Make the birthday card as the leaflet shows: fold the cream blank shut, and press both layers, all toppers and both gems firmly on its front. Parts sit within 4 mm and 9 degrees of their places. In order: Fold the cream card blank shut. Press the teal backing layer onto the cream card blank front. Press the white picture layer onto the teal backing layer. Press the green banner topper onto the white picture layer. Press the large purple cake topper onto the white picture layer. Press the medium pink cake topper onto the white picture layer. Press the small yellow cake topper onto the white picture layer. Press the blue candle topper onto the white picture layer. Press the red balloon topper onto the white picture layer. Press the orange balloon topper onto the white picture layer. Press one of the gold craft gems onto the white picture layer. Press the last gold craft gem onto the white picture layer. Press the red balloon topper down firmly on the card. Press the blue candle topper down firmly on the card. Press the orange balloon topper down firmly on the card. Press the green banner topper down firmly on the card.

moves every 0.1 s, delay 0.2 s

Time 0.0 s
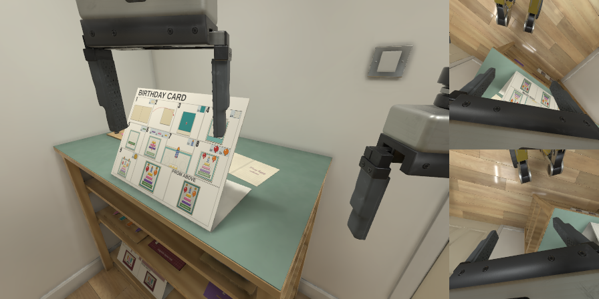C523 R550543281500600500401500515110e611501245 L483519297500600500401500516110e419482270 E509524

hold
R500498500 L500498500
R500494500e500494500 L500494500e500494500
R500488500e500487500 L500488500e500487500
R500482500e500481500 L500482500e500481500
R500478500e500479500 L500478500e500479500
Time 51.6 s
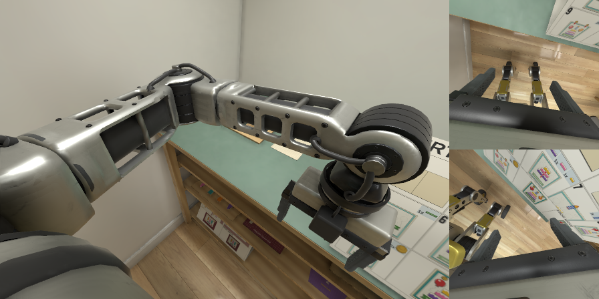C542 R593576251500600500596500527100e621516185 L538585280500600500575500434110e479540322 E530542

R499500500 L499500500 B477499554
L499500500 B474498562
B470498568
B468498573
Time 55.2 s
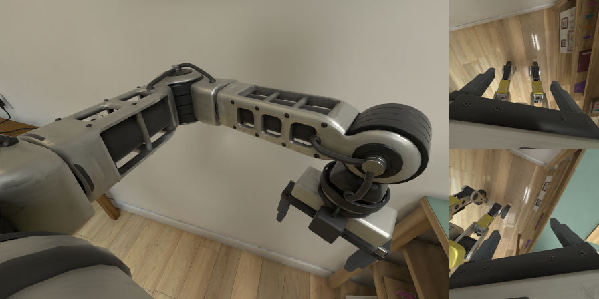C542 R593576251500600500596500526100e621517185 L538585280500600500575500433110e481540323 E530542

R500499499 B507500470
B508499465
L501500500 B509499459
B510500454
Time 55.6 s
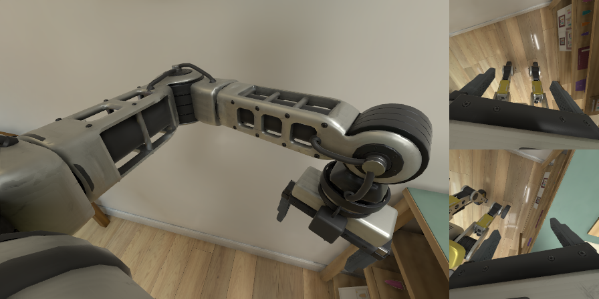C542 R593576251500600500596500526100e621517183 L538585280500600500575500433110e483540324 E530542

B511500449
R500500500 B512500445
B513499440
R501501499 B514499436
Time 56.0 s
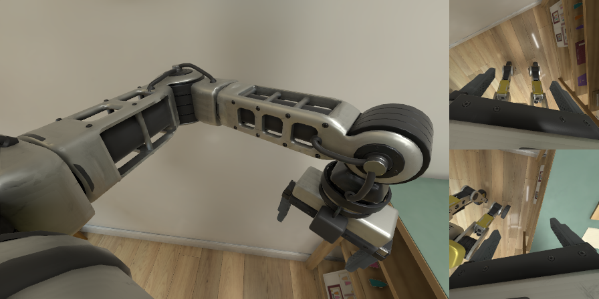C542 R593576251500600500596500526100e621517184 L538585280500600500575500433110e481540323 E530542

B515499432
B515499428
L500500500500501500500 B516499425
R500500500500501500500 B516499422
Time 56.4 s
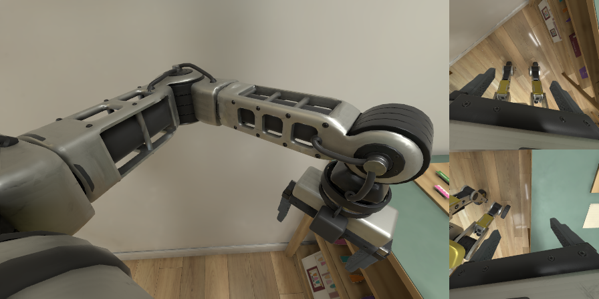C542 R594576251500600500596500526100e621517181 L538585280500600500575500433110e484540324 E530542

R500500500 B517499420
B517498418
B518498416
B518499414
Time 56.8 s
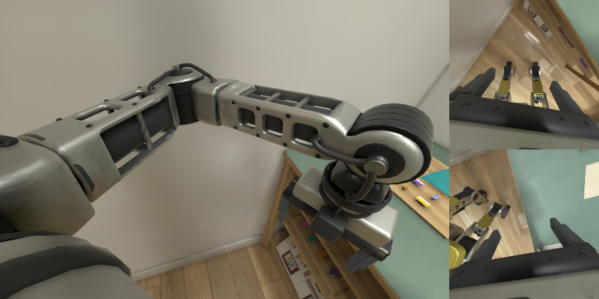C542 R594576251500600500597500526100e621517181 L538585280500600500574500433110e485540324 E530542

B518499413
B518499413
L501500499 B519498413
B519498413
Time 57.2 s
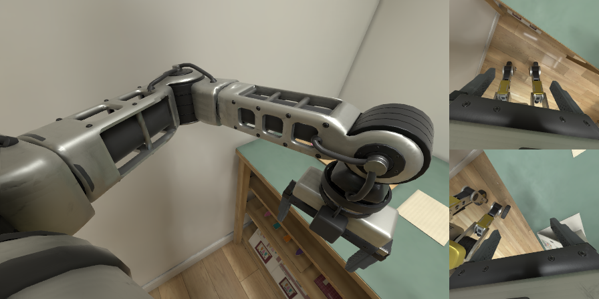C542 R594576251500600500597500526100e621517181 L538585280500600500574500433110e485540324 E530542

B518498414
B518499415
B518499416
B517499418
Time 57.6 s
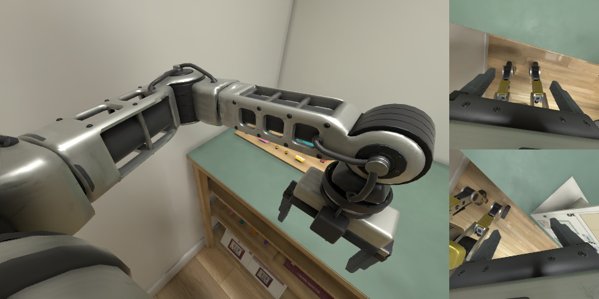C542 R593576251500600500597500526100e620517181 L538585280500600500574500433110e485540324 E530542

B517499421
B516499423
L499500500 B516499426
B515499430
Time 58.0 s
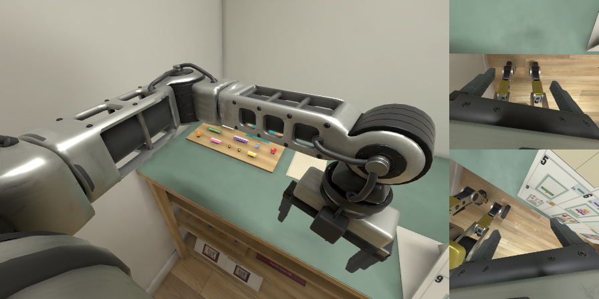C542 R594576251500600500597500526100e621517184 L538585280500600500574500433110e481540323 E530542

B514499434
B513499437
L500500500 B512499441
B511499446
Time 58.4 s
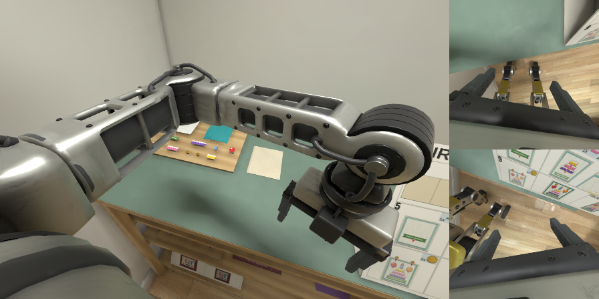C542 R593576251500600500597500526100e621517182 L538585280500600500574500433110e484540324 E530542

B511500451
B510500456
B508500461
B507500467
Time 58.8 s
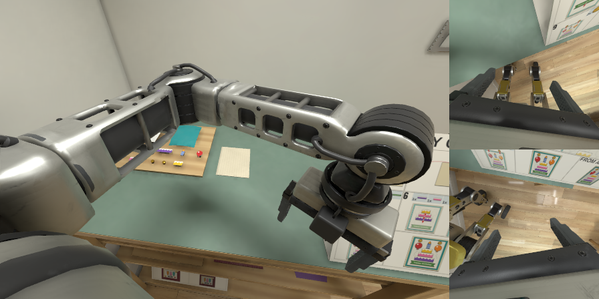C542 R593576251500600500597500526100e621517183 L538585280500600500574500433110e483540324 E530542

R500500500 B506500472
L499500501 B505500478
R500500501 L499500501500499500500 B503500484
R499499501500499500500 B502500490
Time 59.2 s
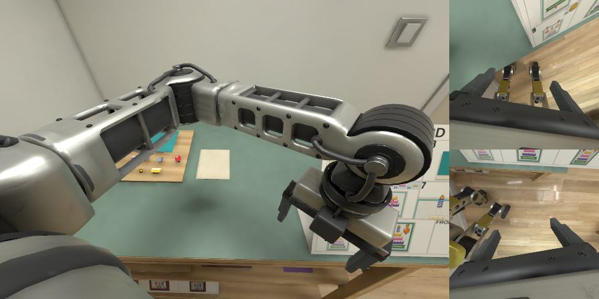C542 R594576251500600500597500526100e621517184 L538585280500600500574500433110e481540323 E530542

hold
R500500500
hold
hold
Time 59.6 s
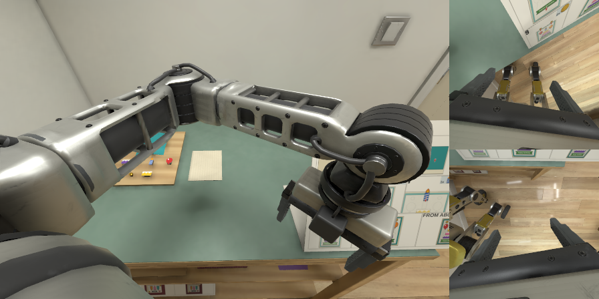C542 R593576251500600500596500526100e621517184 L538585280500600500575500433110e481540323 E530542

hold
E502500
E516501
E541503
E565505
E572506
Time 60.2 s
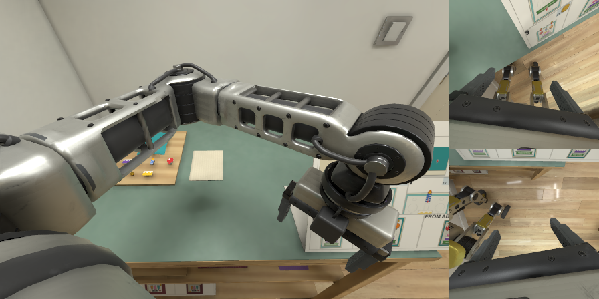C542 R595576246500600500598500521100e619517178 L541585278500600500571500429110e487540324 E534542

E556505
hold
hold
hold
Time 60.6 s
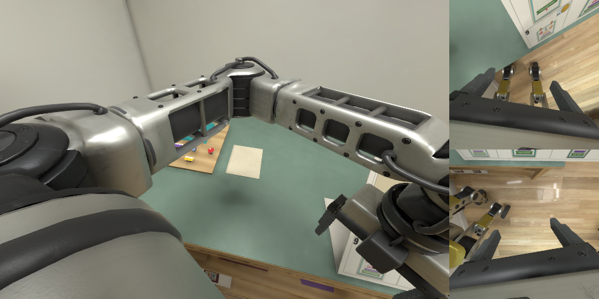C543 R597575223500600500600500497100e604516151 L553584267500600500552500414110e511539325 E547544

hold
hold
hold
L495502508500498500500
L489504518500497500500
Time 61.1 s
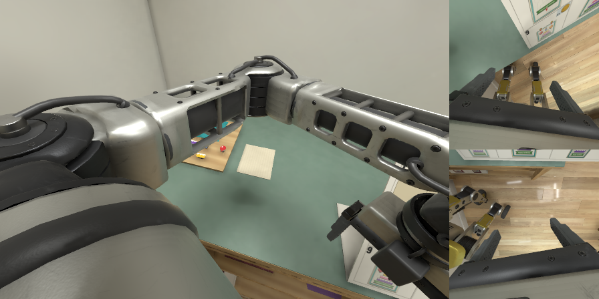C543 R597575220500600500600500494100e602516148 L554584265500600500549500413110e514539324 E549544

L482506530500495500500
L478507538500493500500
L475508543500492500500
L474509545500492500500
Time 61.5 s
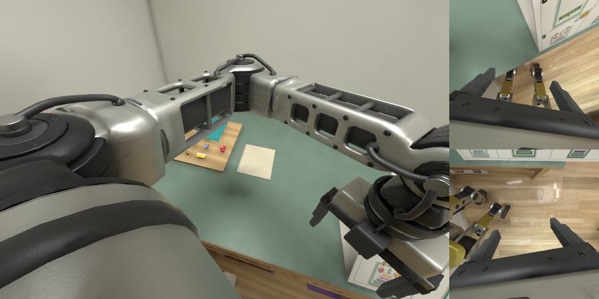C543 R597575220500600500600500494100e602516148 L547587277500600500556500417110e502541332 E549544

L473509545500492500500
L473509545500492501500
L473509545500492501500
L473509546501492500500
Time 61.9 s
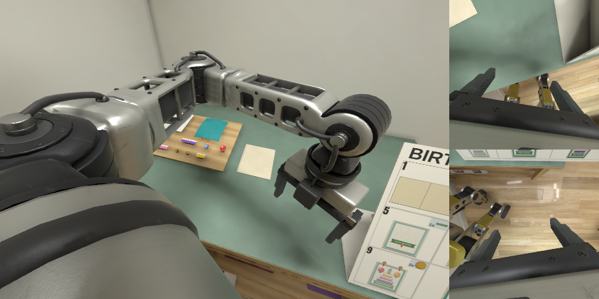C543 R597575220500600500600500494100e602516148 L534591298500600500566500425110e479542340 E549544

L473509546501492500500
L473509546500492500500
L473509546500491500500
L473509546500491501500
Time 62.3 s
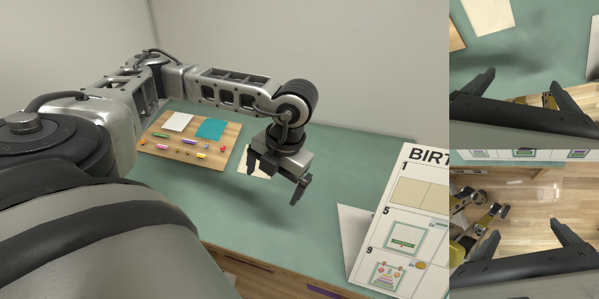C543 R597575220500600500600500494100e602516148 L524594315500600500574500432110e456541341 E549544

L473509545500492501500
L473509545501492500500
L473509546501492500500
L473509546500492500500
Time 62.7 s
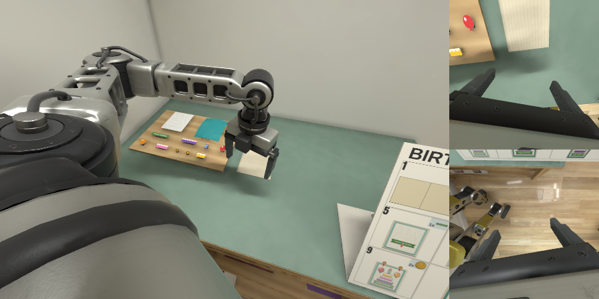C543 R597575220500600500600500494100e602516148 L512598335500600500582500442110e440539338 E549544

L473509545500492500500
L473509545501491500500
L473509546501491500500
L473509546500492500500
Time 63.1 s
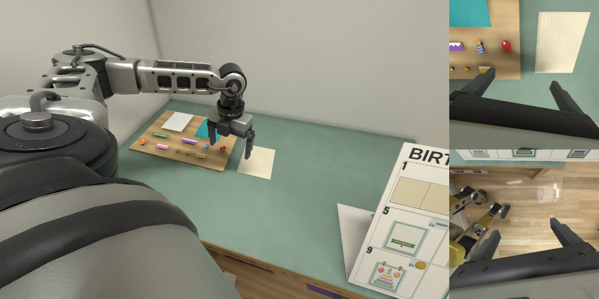C543 R597575220500600500600500494100e602516148 L499603357500600500589500454110e432538334 E549544

L474509546500492500500
L474510544501492500500
L477510540501493500500e503498502
L481510533501494500500
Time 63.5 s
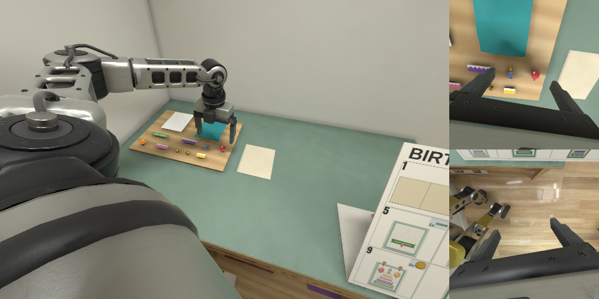C543 R597575220500600500600500494100e602516148 L488606374500600500593500464110e430538333 E549544

L489512521501496500500
L494515509500498501500
L498509503
hold
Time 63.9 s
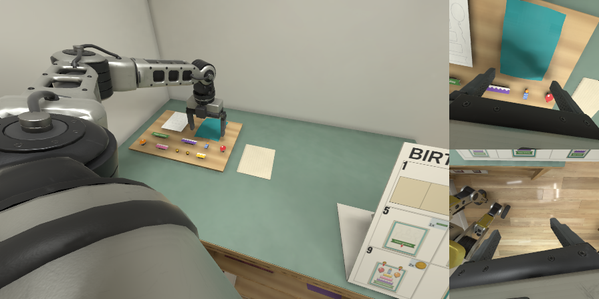C543 R597575220500600500600500494100e602516148 L483612384500600500595500470110e433538335 E549544

hold
L500500500
hold
L500505500
L500513499
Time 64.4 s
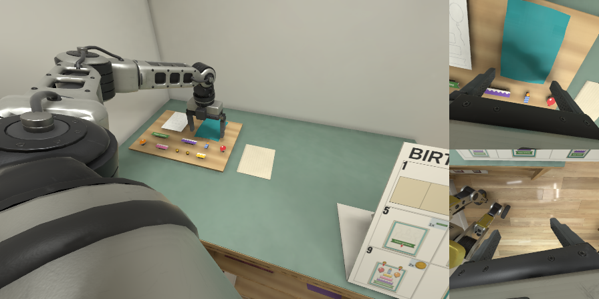C543 R597575220500600500600500494100e602516148 L482612384500600500595500470110e433539335 E549544

L500515499500499500500
L500508500
L500502500
L500501500
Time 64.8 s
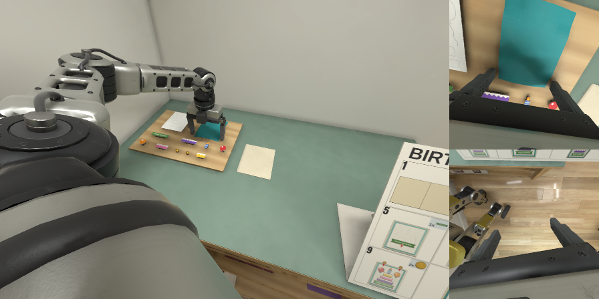C543 R597575220500600500600500494100e602516148 L483617383500600500596500471110e434540335 E549544

L500501500500500500460
L499501500500500500460
L499501500500500500460
L500501500500500500460
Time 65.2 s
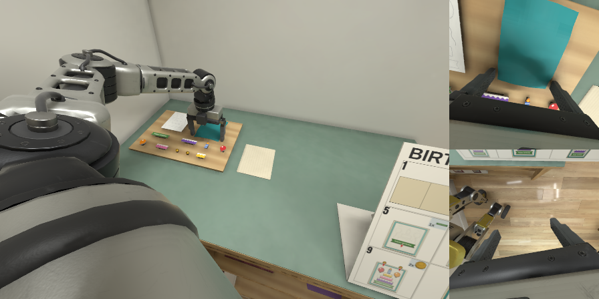C543 R597575220500600500600500494100e602516148 L482617384500600500596500471070e434540335 E549544

L500501500500500500468
L500501500
hold
L500501500500500500492
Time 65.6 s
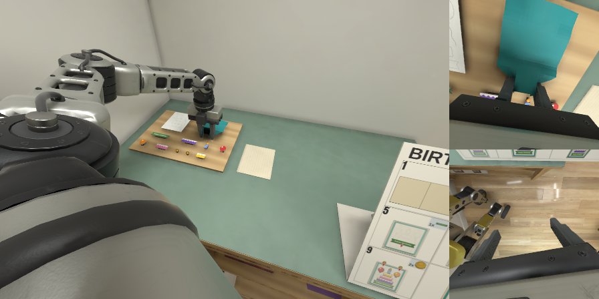C543 R597575220500600500600500494100e602516148 L482617383500600500596500471033e434540335 E549544

hold
hold
L500498500
L500494501
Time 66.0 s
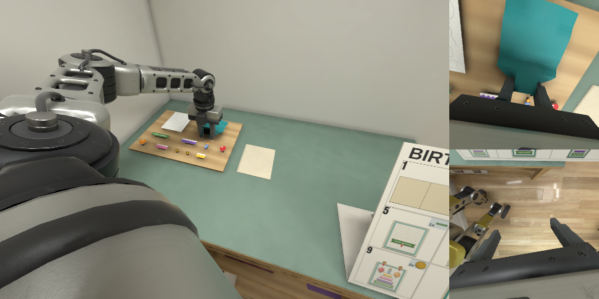C543 R597575220500600500600500494100e602516148 L482617384501600500596499471033e434540335 E549544

L501488503
L502483506
L503476509
L504469512
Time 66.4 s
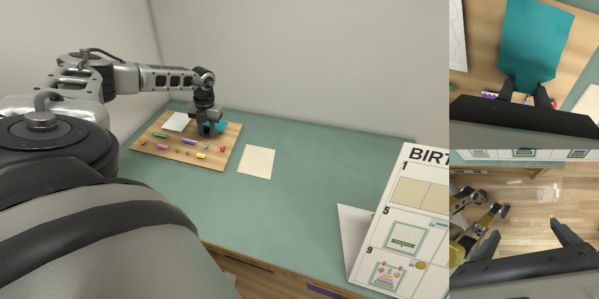C543 R597575220500600500600500494100e602516148 L483613384501600500596499471033e434539335 E549544

L505461516
L507458516
L516462507
L526471496
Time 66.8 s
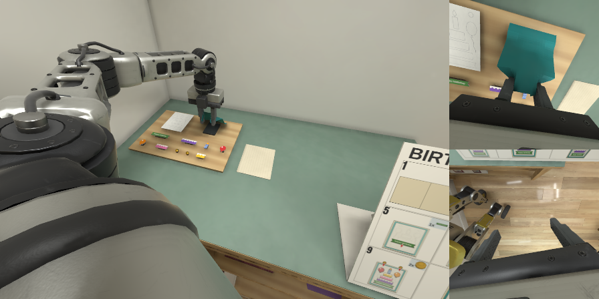C543 R597575220500600500600500494100e602516148 L484599390501600500596499471033e437537337 E549544

L535484484
L539495475
L540500471
L541501470
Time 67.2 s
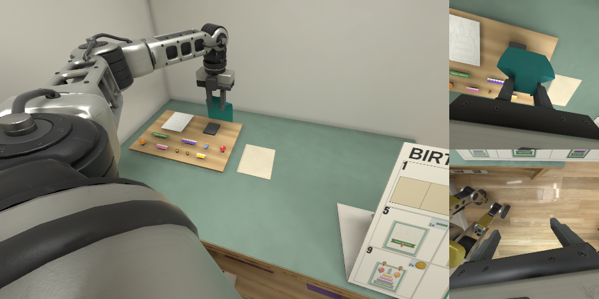C543 R597575220500600500600500494100e602516148 L496589387500600500596500471033e443536339 E549544

L541501470
L541501470
L540501470e526500505
L538503471e526499504
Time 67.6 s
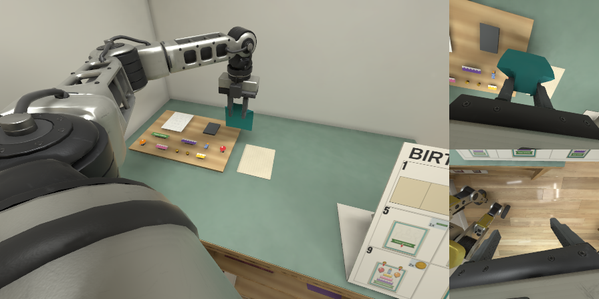C543 R597575220500600500600500494100e602516148 L514589374500600500596500471033e451537341 E549544

L528509474
L516515479500501500500
L506516486
L501513491
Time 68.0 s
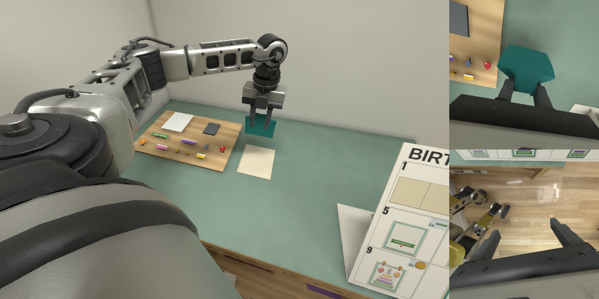C543 R597576220500600500600500494100e602516148 L528592363500600500596500471033e459538342 E549544

L499508496
hold
hold
hold
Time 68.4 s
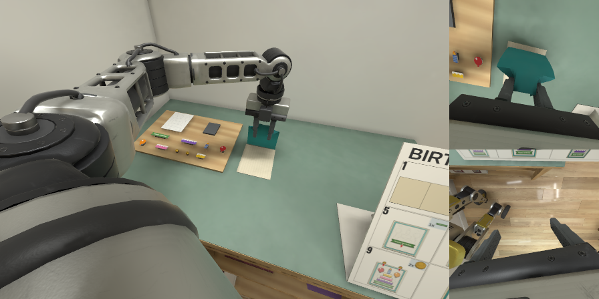C543 R597575220500600500600500494100e602516148 L529596359500600500595500470033e458540342 E549544

L499509498
L497518496
L496522491
L495521486
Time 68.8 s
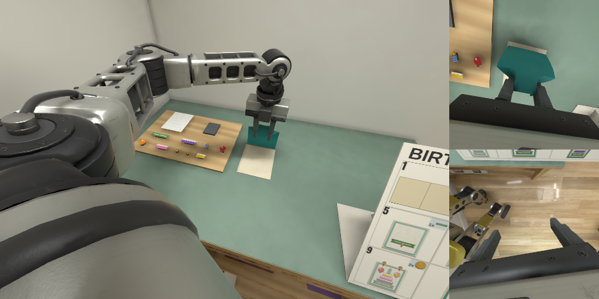C543 R597575220500600500600500494100e602516148 L528599359500600500595500470033e458541342 E549544

L494522481
L494523481
L494522481
L494520482
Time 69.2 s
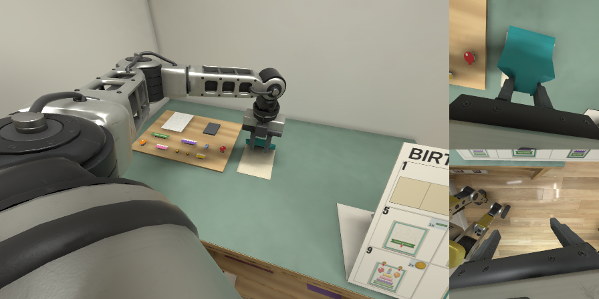C543 R597575220500600500600500494100e602516148 L526608352500600500595500470033e455544341 E549544

L495515484
L496511488
L498505493
L499502498
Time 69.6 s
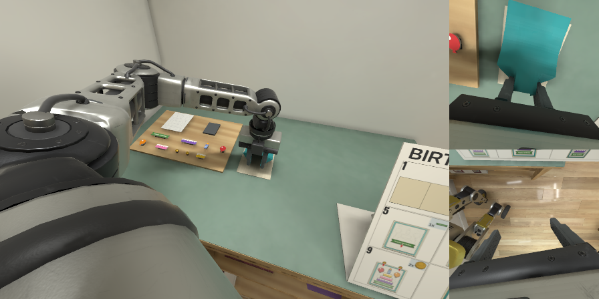C543 R597575220500600500600500494100e602516148 L524616345500600500595500470033e453546340 E549544

hold
hold
L500500499
L500500498500499500525
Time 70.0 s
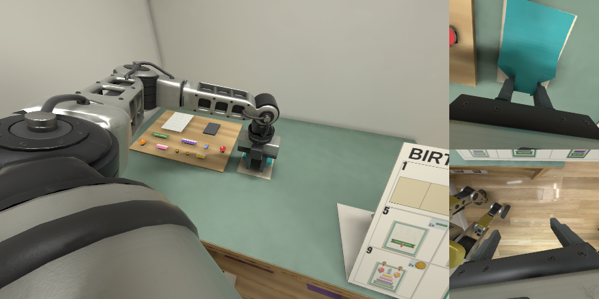C543 R597575220500600500600500494100e602516148 L523617344500600500595500470033e453547340 E549544

hold
L500501500500500500540
L500502500500500500528
L500502500500500500529
